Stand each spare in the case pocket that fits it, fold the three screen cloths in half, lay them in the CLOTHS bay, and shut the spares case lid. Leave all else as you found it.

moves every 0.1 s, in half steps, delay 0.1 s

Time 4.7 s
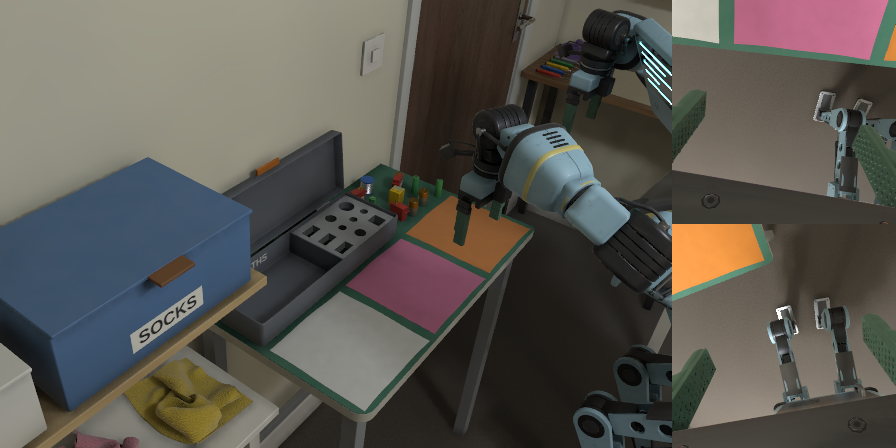C536 R645669587500600500569500572110e702649625 L578685507500600500568500573110e620646443

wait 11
E502502
E506506
E507508
hold
hold
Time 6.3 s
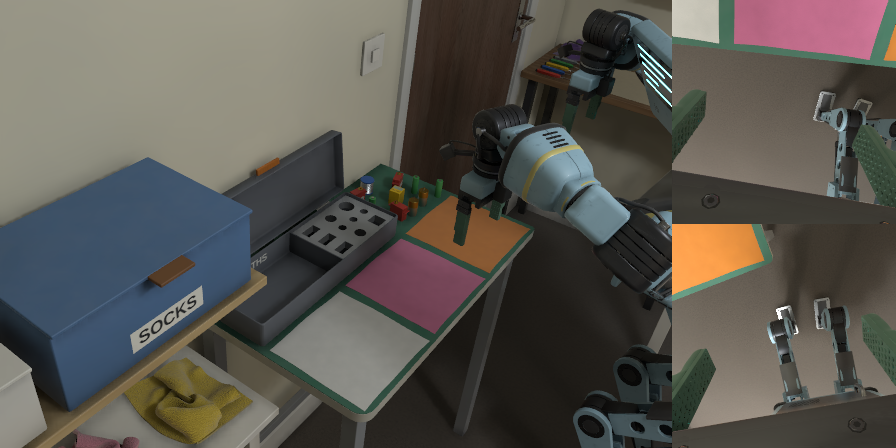C536 R645669587500600500569500572110e702649625 L578685507500600500568500573110e620646443

hold
hold
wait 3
R509510514502502502500
R519520531504502504500
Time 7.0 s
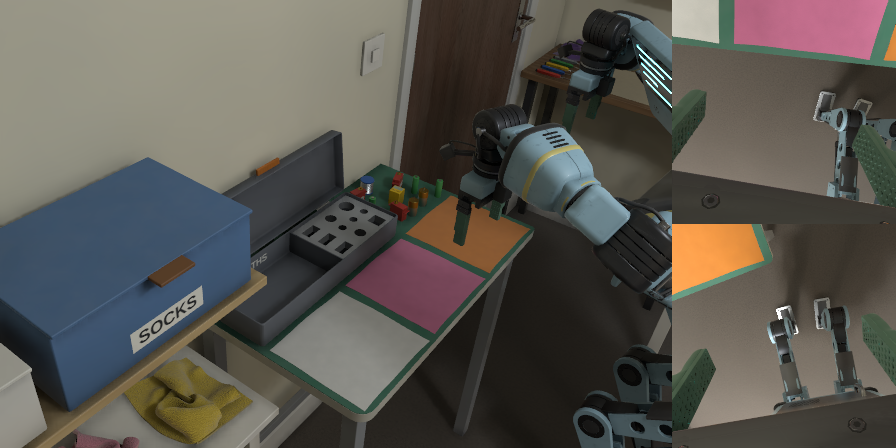C536 R646670589499600501570500572110e703650626 L578685506500600500568500573110e620646443

R526530547506502506500
R530534553508504506500
R532536557508506506500
R534538557508504508500
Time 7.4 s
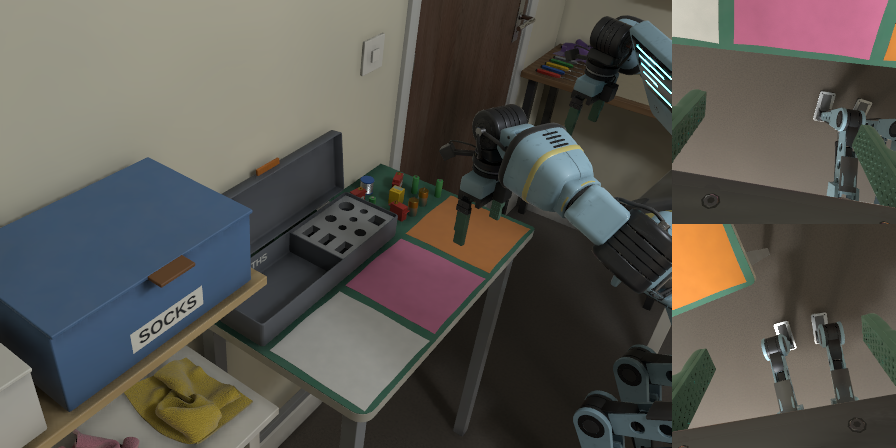C536 R653678601494600507572499570110e711654637 L578685507500600500568500573110e620646443

R534538557508504508500
R534536557508504506500e552520544
R534536557508504506500
R534536557508504508500
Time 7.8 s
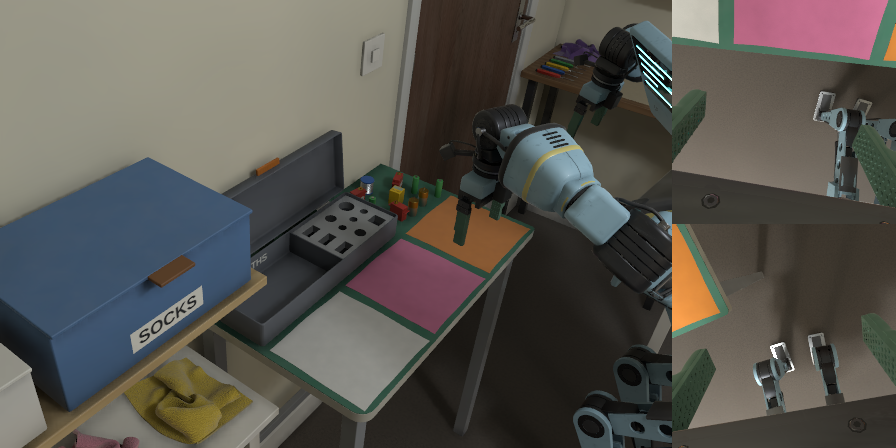C536 R659685612489599512574500568110e722659648 L578685507500600500568500573110e620646443

R534538557508506506500
R532536557508506506500
R532536557508504508500
R532536555510504508500
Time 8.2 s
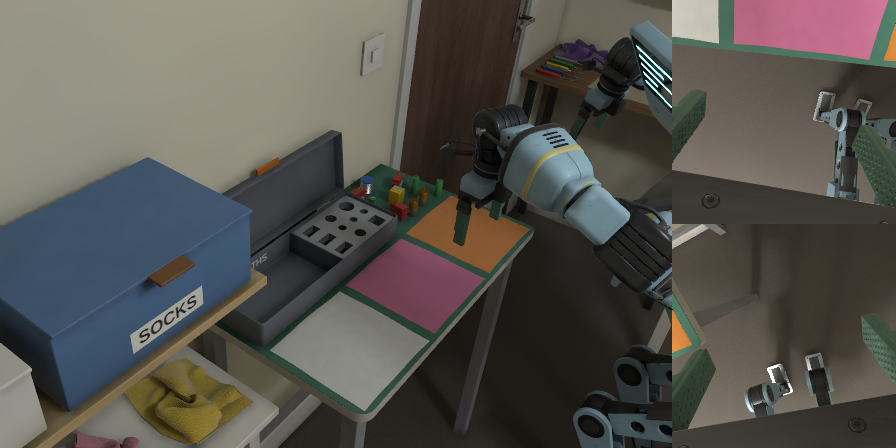C536 R667694626483597519576500565110e734666656 L578685507500600500568500573110e620646443

R528532547508504506500e553520520
R521522535506502504500
R513510521
hold
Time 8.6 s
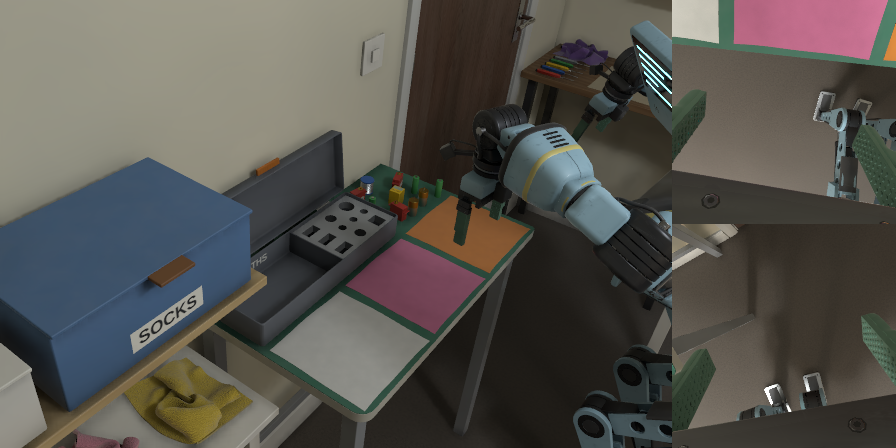C536 R671698632481595523577500564110e743670659 L578685507500600500568500573110e620646443

R500500500
hold
E500502
E500518
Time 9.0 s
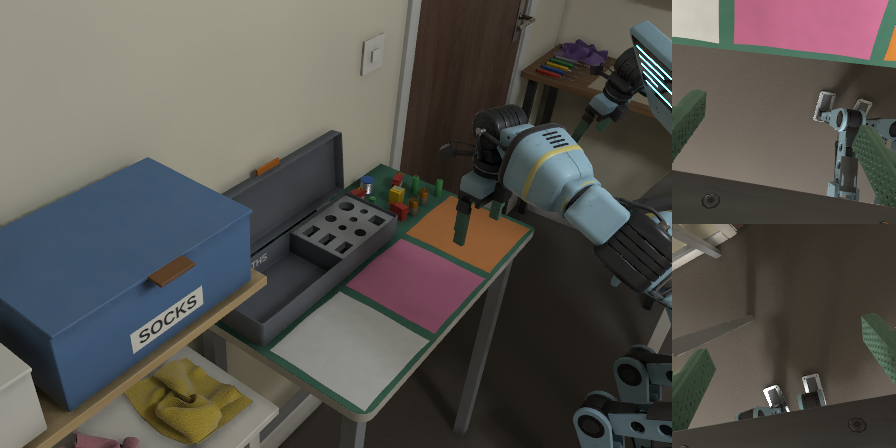C536 R671698632481595523577500564110e743670659 L578685507500600500568500573110e620646443

E501548
E501581
E501602
E500605
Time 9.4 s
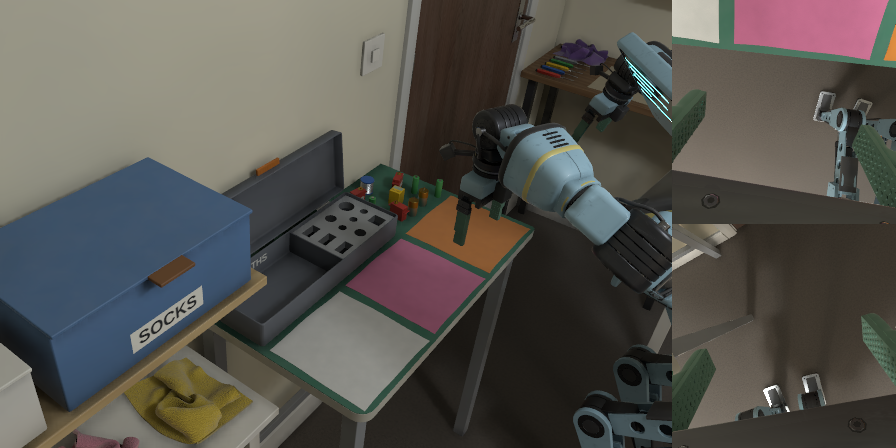C536 R671698632481595523577500564110e743670659 L578685507500600500568500573110e620646443

E500587
E500554
hold
hold
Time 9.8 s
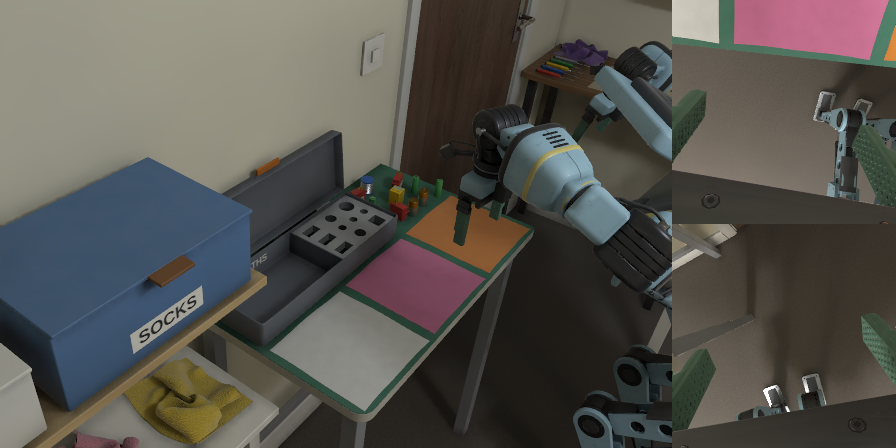C536 R671698632481595523577500564110e743670659 L578685507500600500568500573110e620646443

hold
hold
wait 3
B501502501
B502505502
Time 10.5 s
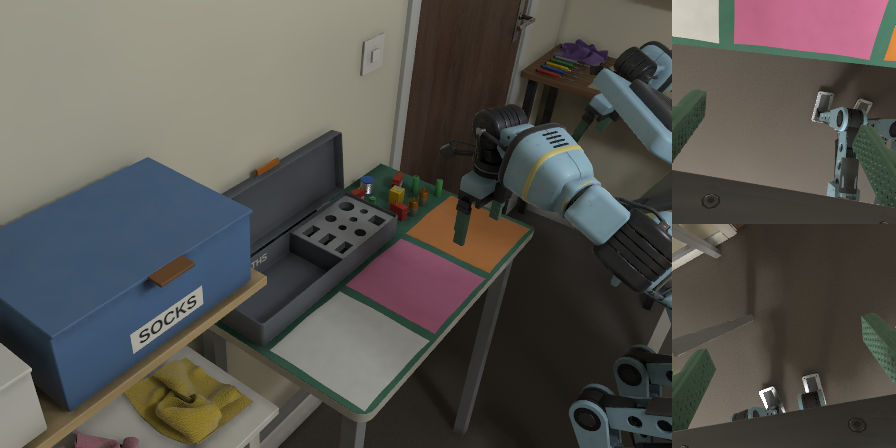C536 R671698632481595523577500564110e743670659 L578685506499600500568500573110e620646443

B504508504
B505512505
B506515507
B508518508
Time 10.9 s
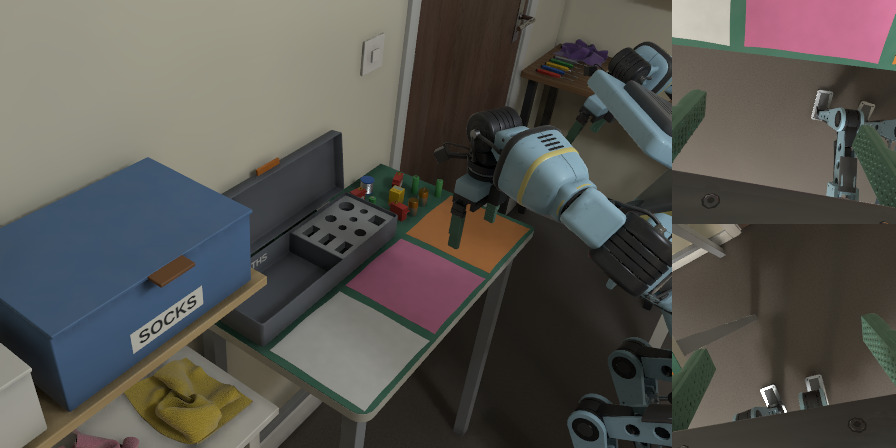C536 R665698629481595523576500565110e736670657 L574685502499600500567500574110e616646439

B509521509
B510524510
B511527511
B512529513
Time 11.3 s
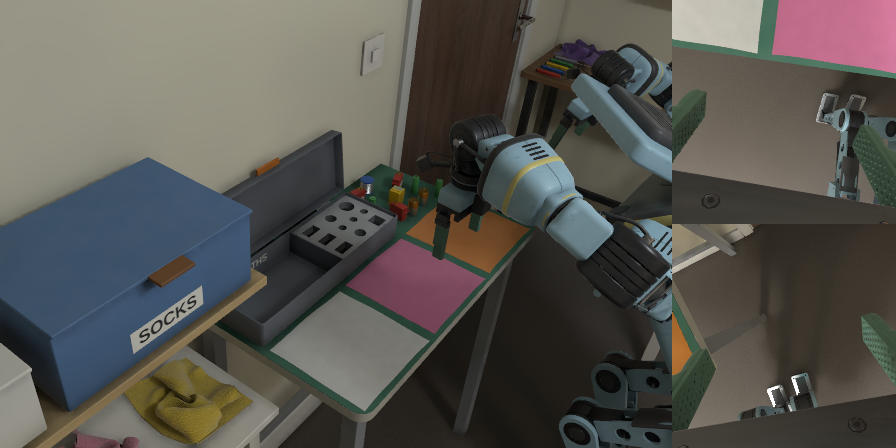C536 R649698621480595522574500568110e722670653 L563685491499600500564500577110e609646431

B513531514
B514533515
B515535515
B516536516
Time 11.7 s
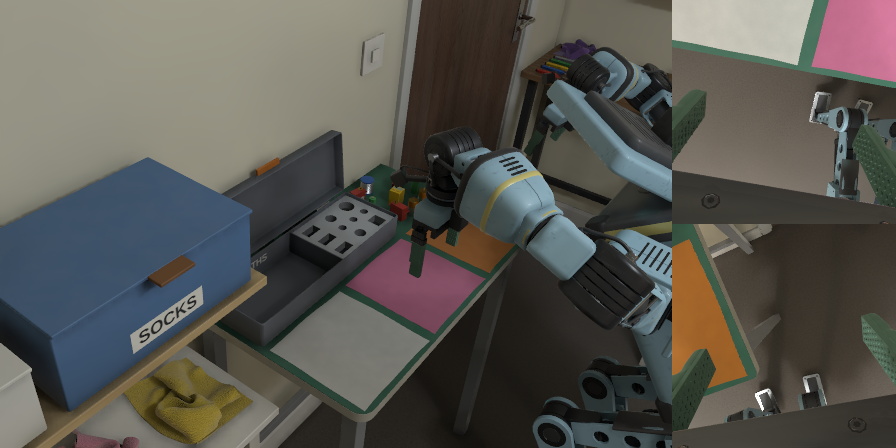C536 R633698613479595521571500570110e702670646 L552685479499600500561500579110e599646420

B516537516
B516538517
B516540517
B516540517
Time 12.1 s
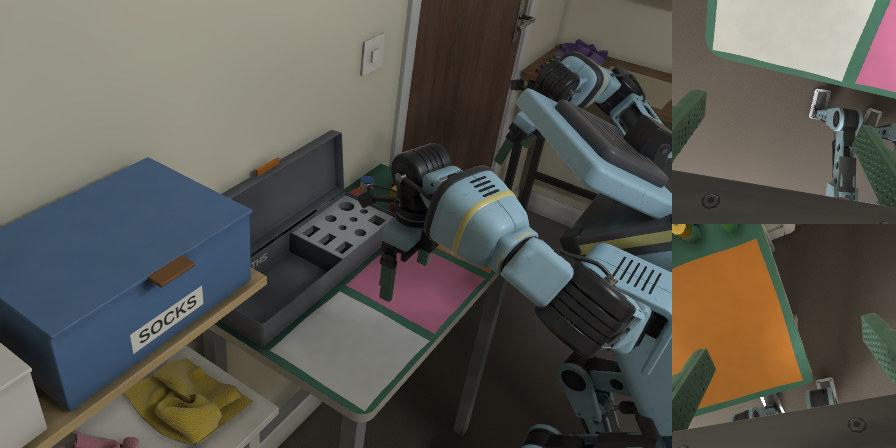C536 R612698600478595520567500574110e679670637 L537685463499600500557500582110e588646406

B517540517
B517539518
B517539518
B516538517
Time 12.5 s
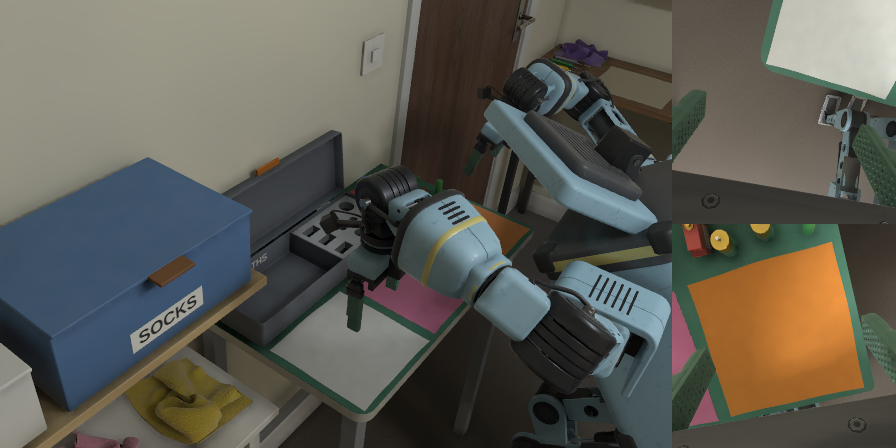C536 R588698585477595519563500578110e656670626 L522685443499600500552500585110e577646391

B515537516
B515536515
B515534515
B514533514
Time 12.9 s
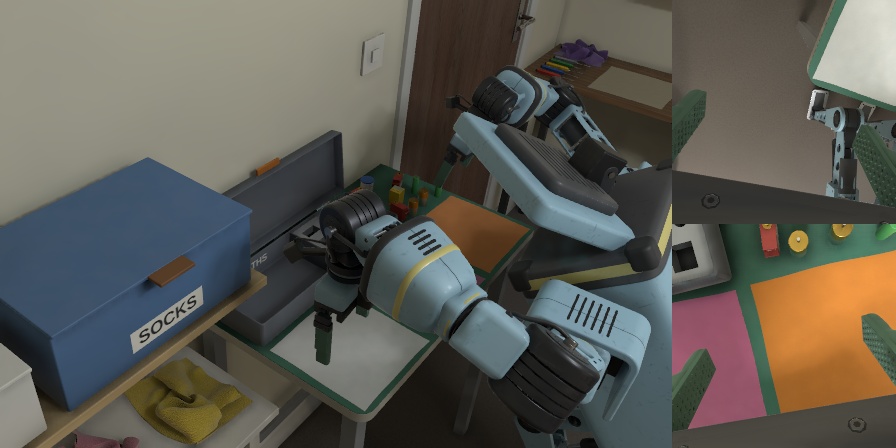C536 R570698571476595518559500581110e636670616 L510685427500600500548500588110e567646377

B513531513
B512528512
B511525512
B509523511
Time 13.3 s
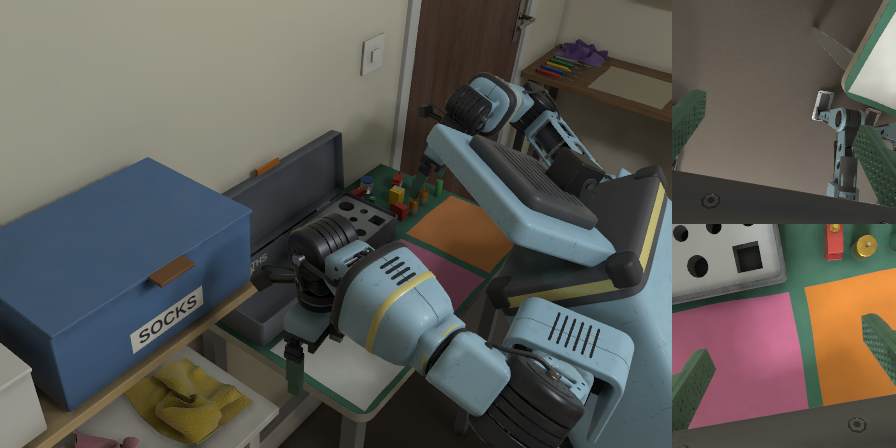C536 R556698560476595517556500583110e620670607 L502685414500600500545500589110e561646365

B508520509
B507517507
B506514506
B505511505
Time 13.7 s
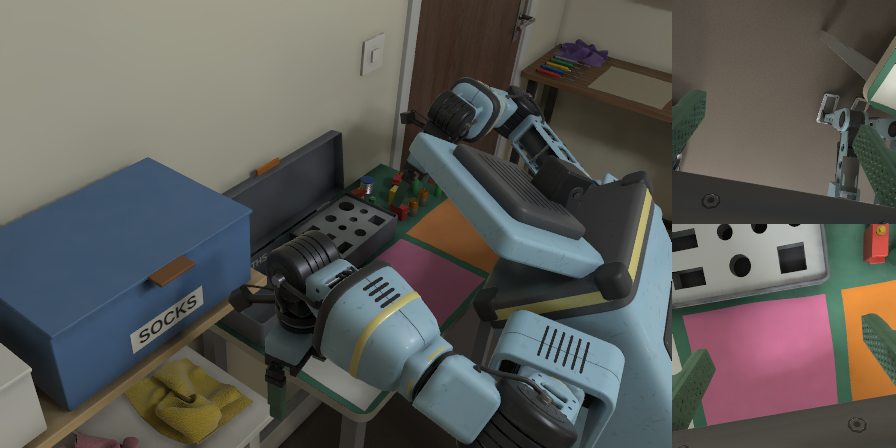C536 R549698554475595516555500584110e610670601 L498685406500600500543500590110e557646358

B504508503
hold
hold
hold
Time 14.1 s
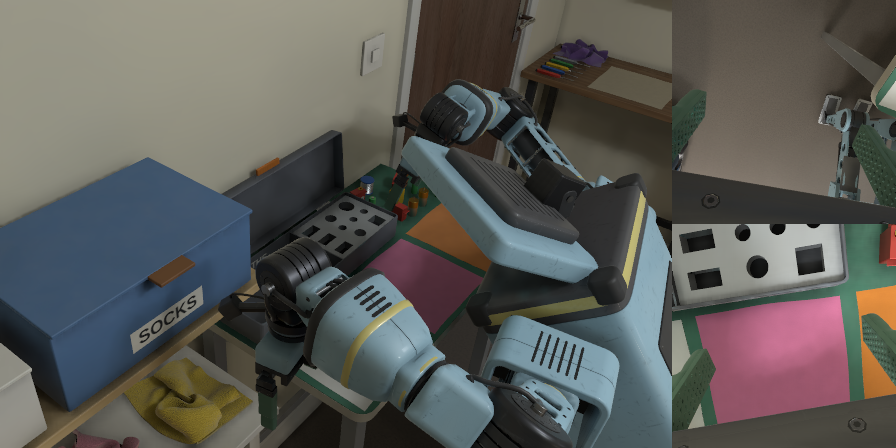C536 R547698552475595516554500584110e608670599 L496685404500600500543500590110e556646356

hold
hold
E499500
E486493
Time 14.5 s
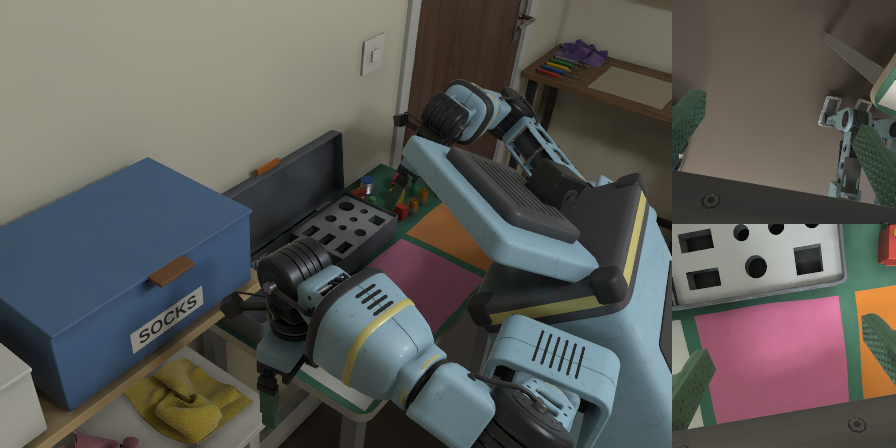C536 R547698552475595516554500584110e608670599 L497685404499600500543500590110e556646356

E459481
E425465
E393450
E371439
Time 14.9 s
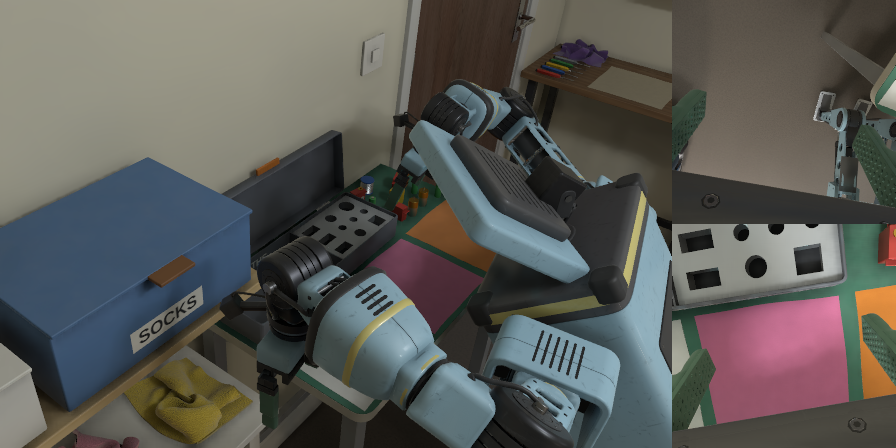C536 R547698552475595516554500584110e608670599 L497685404499600500543500590110e556646356

E362435
E367437
E385446
E416460
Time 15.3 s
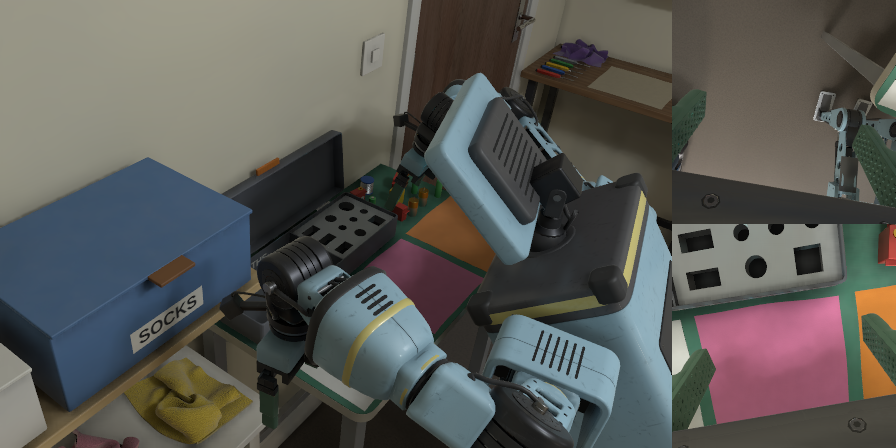C536 R547698552475595516554500584110e608670599 L497685404499600500543500590110e556646356

E451477
hold
hold
hold
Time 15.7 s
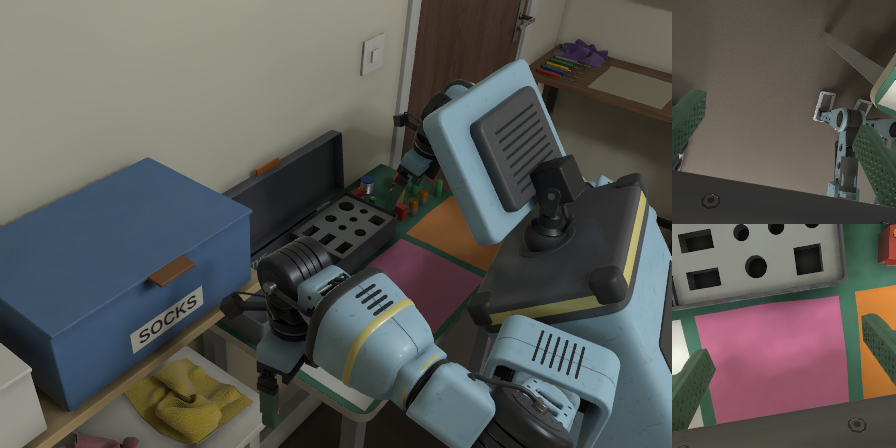C536 R547698552475595516554500584110e608670599 L497685404499600500543500590110e556646356

hold
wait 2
R511504517500500500495
R522510536500502500486
R531514554
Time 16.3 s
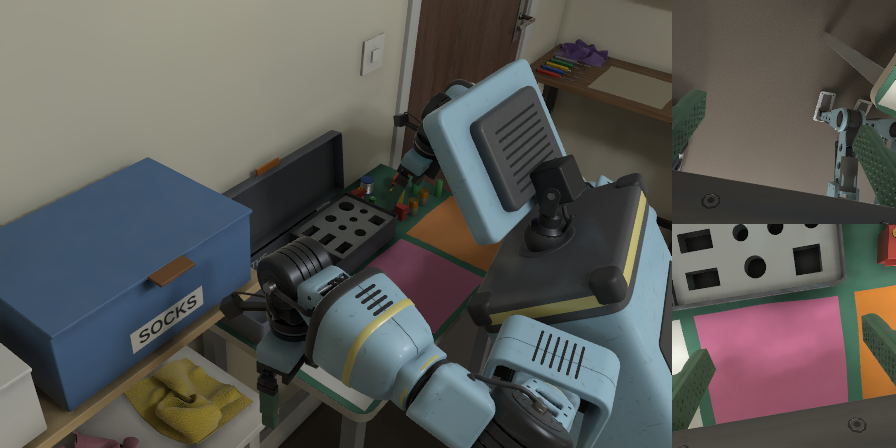C536 R549698554475595516554500584100e611672601 L497685404500600500543500590110e556646356

R537516562500502500491
R540516565500504500500
R539516568500504500491
R539516568e574524521
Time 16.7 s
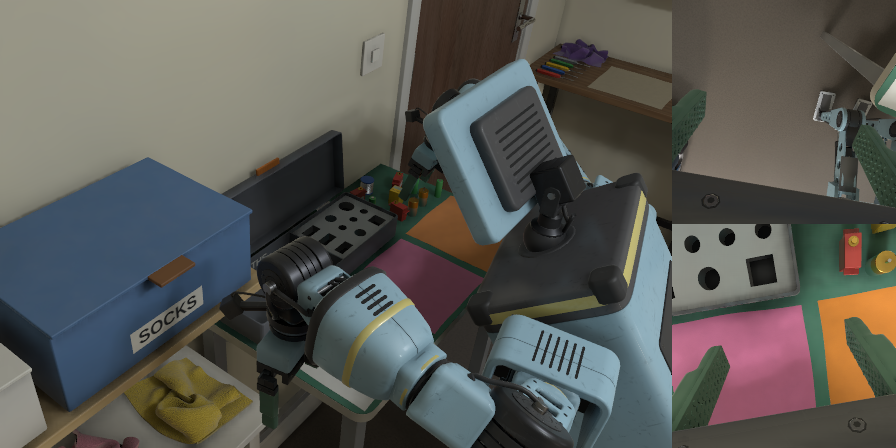C536 R557702568475595516556500583080e625678608 L497685404500600500543500590110e556646356

R539518568502502499491e575518516
R541518567502504499500
R541516567500504500491
R539516568500504500500
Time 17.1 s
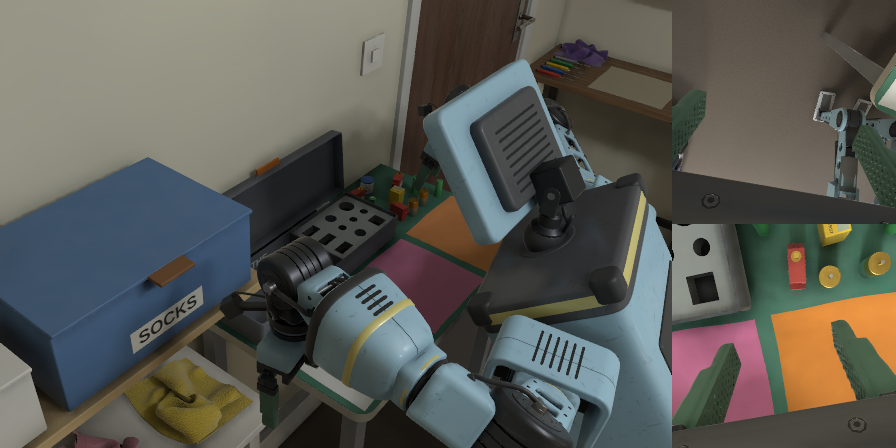C536 R565706582476595517558500582062e641683611 L497685404500600500543500590110e556646356

R539518568500504500491
R538520566
R537522565500502500495
R534522557
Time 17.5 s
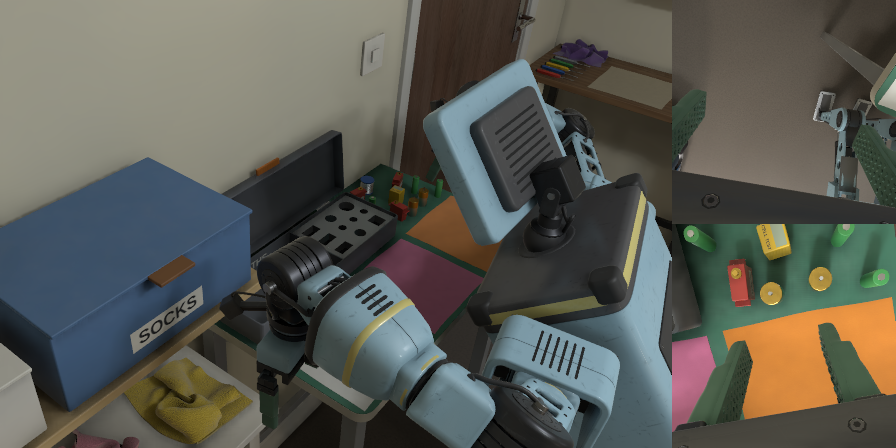C536 R575710598476596517560501580046e656688610 L497685404499600500543500590110e556646356

R530524550502502499495
R527526545
R526528543500500500496
R524528542
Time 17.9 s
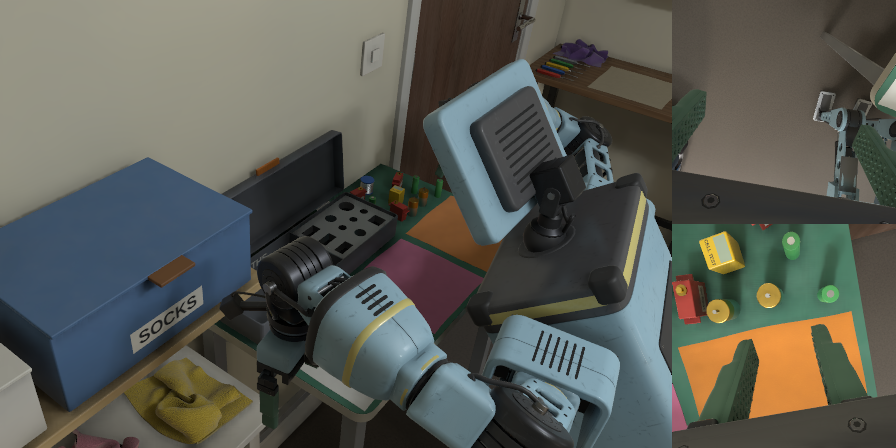C536 R580715607477596518560500580037e665691609 L497685404499600500543500590110e556646356

R524528542500500500497
R519526535
R515520526
R508510514
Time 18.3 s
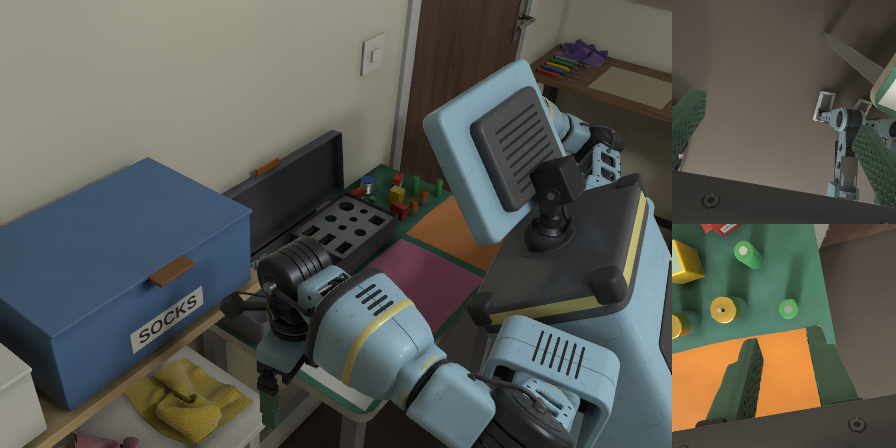C536 R585721616476596517560500580034e672693607 L497685404499600500543500590110e556646356

hold
hold
hold
R494506502
R486512505
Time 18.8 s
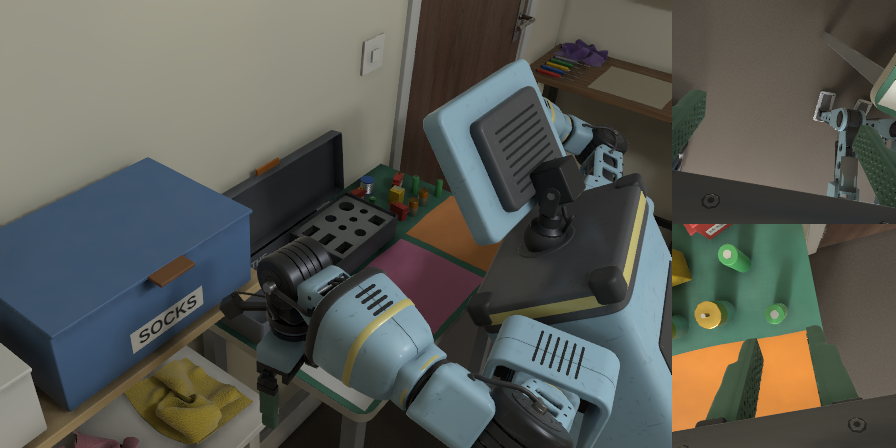C536 R585723617476596518560500580034e672693607 L497685404499600500543500590110e556646356

R480520507
R479522509
R483524508
R489524506
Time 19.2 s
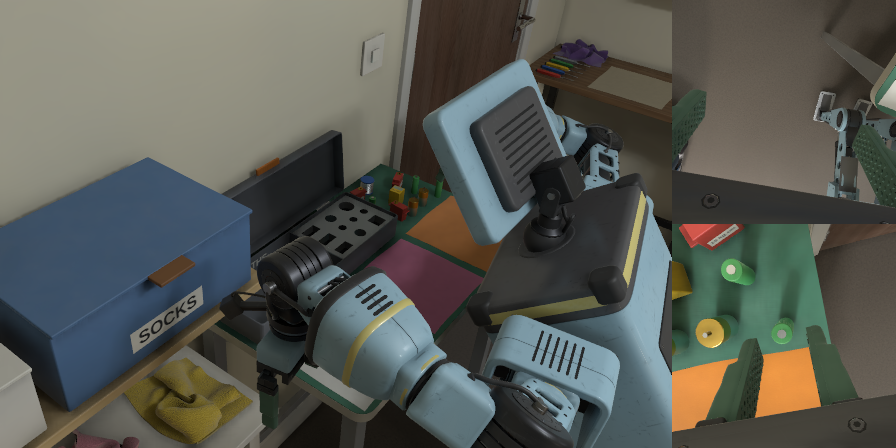C536 R581727619477596518560500580034e669694608 L497685404499600500543500590110e556646356

R494524505
R497522502
R498520501
R498516501
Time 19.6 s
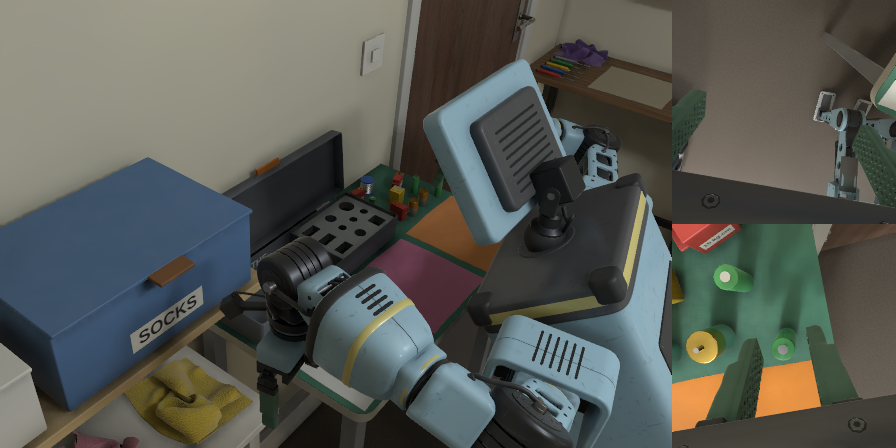C536 R580732619476596518560500580034e669694608 L497685404499600500543500590110e556646356

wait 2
R500500500
hold
R500500500500500500494
hold
